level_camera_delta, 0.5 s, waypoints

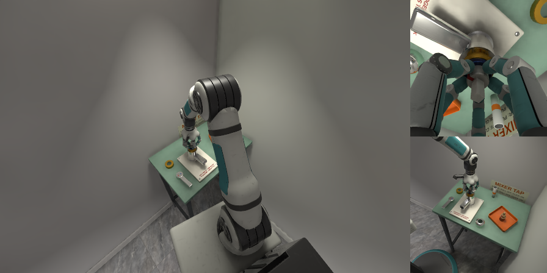R -85 725 597, 0 100 0, -42 0 91, 28, tips 0 -23 146, 21 -6 147, 11 18 146, -13 18 146, -22 -7 147. Base. Head -26 47. Camera 887, 0 74 68, 100 0 0

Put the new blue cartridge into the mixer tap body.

R500483500500500500531t500483501i516495500m511513500r490514500l485495500 B500500500
